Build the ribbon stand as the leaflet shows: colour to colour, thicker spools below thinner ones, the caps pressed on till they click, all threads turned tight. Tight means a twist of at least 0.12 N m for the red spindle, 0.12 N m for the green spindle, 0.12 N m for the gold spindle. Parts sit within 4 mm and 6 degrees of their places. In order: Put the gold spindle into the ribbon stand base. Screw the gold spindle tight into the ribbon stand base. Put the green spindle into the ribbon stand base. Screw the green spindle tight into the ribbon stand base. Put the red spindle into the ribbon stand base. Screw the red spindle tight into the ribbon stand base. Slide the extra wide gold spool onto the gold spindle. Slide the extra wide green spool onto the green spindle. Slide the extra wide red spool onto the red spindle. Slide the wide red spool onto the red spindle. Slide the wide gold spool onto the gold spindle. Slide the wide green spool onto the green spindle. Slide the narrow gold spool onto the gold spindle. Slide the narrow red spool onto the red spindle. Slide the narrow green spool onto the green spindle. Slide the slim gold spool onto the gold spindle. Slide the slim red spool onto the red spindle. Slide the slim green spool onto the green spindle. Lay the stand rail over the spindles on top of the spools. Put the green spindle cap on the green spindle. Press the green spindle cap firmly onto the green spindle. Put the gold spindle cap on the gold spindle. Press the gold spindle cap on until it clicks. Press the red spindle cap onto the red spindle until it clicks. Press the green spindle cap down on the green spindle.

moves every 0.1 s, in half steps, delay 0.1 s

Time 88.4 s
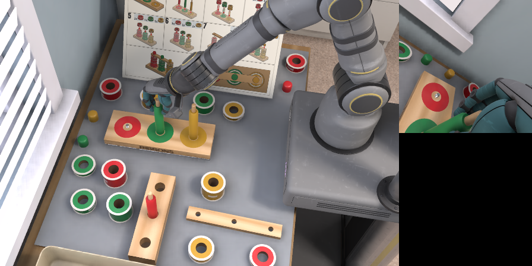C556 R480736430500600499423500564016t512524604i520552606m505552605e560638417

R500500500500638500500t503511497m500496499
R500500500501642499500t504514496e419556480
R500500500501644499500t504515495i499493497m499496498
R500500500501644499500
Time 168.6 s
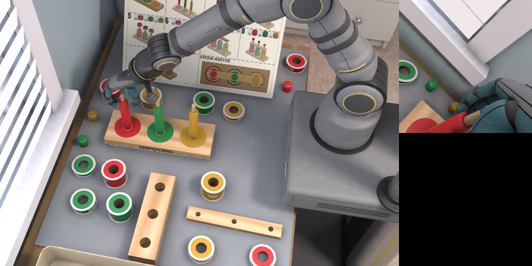C556 R459736433501600499403501522031t513518604i520561605m505561605e550645427

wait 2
Rt500505500i500495500m500495500
R499502501501500501500
Rt500505500i500495500m500495500
R500500503t500504500i500495500m500495500
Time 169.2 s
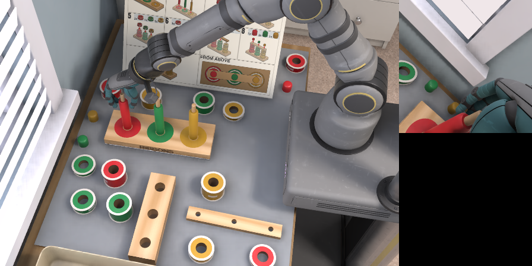C556 R459736434500600499403500523024t513521604i520557605m505557605e550645427

Rt500504500i500495500m500495500
Rt500502499i499499499m500499499
Rt501507498i499498499m500498498
R500500500500504500500t501512496i499496498m500497497
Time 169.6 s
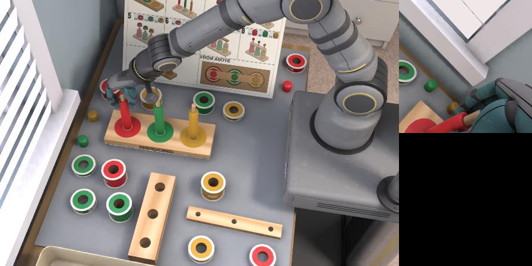C556 R459737434500600500403500522018t513523604i520554605m505553605e550645427

R500500500501526499500m500496498
R500500500501554499500t501512497i499494499m500496499e487504433
R499498501500584500500m500496499
R499498501501604501500
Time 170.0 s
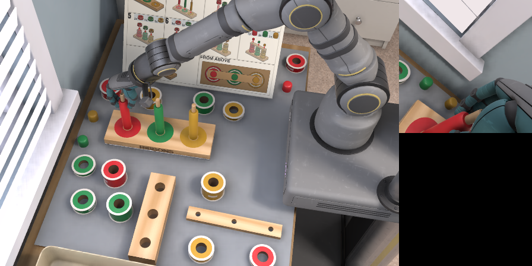C556 R459737434501600499411501545015t512525604i520553605m505553604e548646418

R499498501501616501500i499494498m500495498
R499498501503620500500
R499498501503622500500
R499498501503622500500
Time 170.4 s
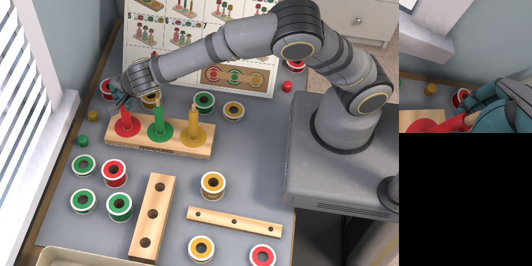C556 R459737434500600499457501590015t511524604i520552605m506552604e542653407

R500498503503622500500
R499498501501620501500t504513496i499496499m499496499
R500498503500610500500
R500498503500594500500
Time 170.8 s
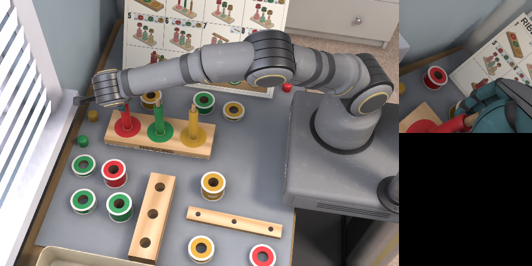C556 R459737434499600500524500597015t510525604i520552605m505553605e531668405

R501500501499562499500
R501500501500534500500
hold
Rt505511497m500494497
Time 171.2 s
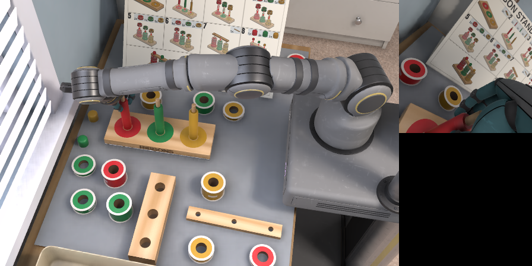C556 R459737433499600501549500587015t511525604i520553605m505553605e527678408

hold
R500498503499500499500
hold
hold
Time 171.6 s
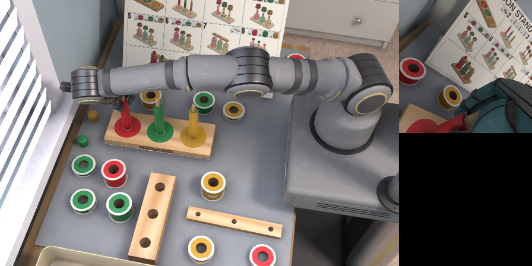C556 R459737433500600500550500587015t513525604i520553605m505552604e526679408

hold
R500500503t501506499i500497499m500498499
Rt499500500i500499500m500499500
Rt500499500i500501500m500501500
R500500503499496499500t501499500i500502500m500502500
R500500503499474499500t501498500i500503500m500503500
R500498503500446500500t501498500i500503500m500503500
